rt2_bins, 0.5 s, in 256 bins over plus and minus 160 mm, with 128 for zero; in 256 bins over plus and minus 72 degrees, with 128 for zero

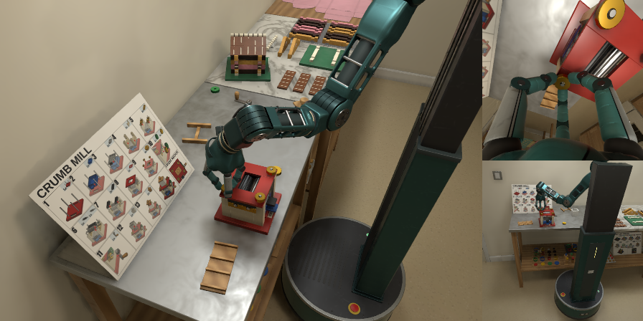R 375 391 992, 0 0 -100, -100 -4 0, 20, tips 0 -19 152, 16 9 152, -15 8 152. Base. Camera 89 965 1700, 28 -67 -69, -92 -39 0

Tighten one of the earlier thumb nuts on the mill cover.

0 128 129 129 128 127 74 247 128 131 125 125 126 125 131 126 125 128 128 128
